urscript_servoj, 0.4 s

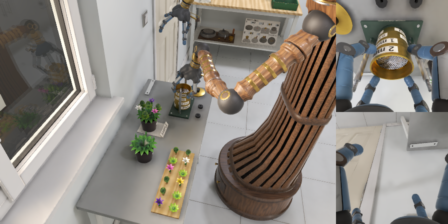R joints 71 71 -87 118 57 -90 13, 676 -400 338, 35 -9 -93, 82 51 26, 174, tips 0 -97 179, 147 0 157, 0 97 179, -145 0 158. L joints 32 52 -98 111 35 -89 22, 595 -27 144, 30 -6 -95, -52 83 -22, 102, tips 0 61 178, 61 0 178, 0 -61 178, -60 0 179. Torso joints 459. Camera 617 1286 1098, 4 -75 -66, -100 -6 2
servoj([1.2464, 1.2466, -1.5195, 2.0590, 0.9885, -1.5667, 0.2220]) # right
rq_move(28) # right
set_thumb([0.000, -0.097, 0.179]) # right
set_index([0.147, 0.000, 0.157]) # right
set_middle([0.000, 0.097, 0.179]) # right
set_ring([-0.145, 0.000, 0.158]) # right
servoj([0.5590, 0.9029, -1.7167, 1.9304, 0.6044, -1.5618, 0.3864]) # left
rq_move(121) # left
set_thumb([0.000, 0.061, 0.178]) # left
set_index([0.061, 0.000, 0.178]) # left
set_middle([0.000, -0.061, 0.178]) # left
set_ring([-0.060, 0.000, 0.179]) # left
set_torso([0.459])

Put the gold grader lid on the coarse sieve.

servoj([1.2473, 1.2461, -1.5200, 2.0588, 0.9881, -1.5659, 0.2212]) # right
rq_move(33) # right
set_thumb([0.000, -0.095, 0.179]) # right
set_index([0.146, 0.000, 0.158]) # right
set_middle([0.000, 0.094, 0.179]) # right
set_ring([-0.146, 0.000, 0.157]) # right
servoj([0.4962, 0.9551, -1.6189, 2.0167, 0.6822, -1.6865, 0.4383]) # left
rq_move(153) # left
set_thumb([0.000, 0.050, 0.176]) # left
set_index([0.045, 0.000, 0.175]) # left
set_middle([0.000, -0.044, 0.175]) # left
set_ring([-0.043, 0.000, 0.176]) # left
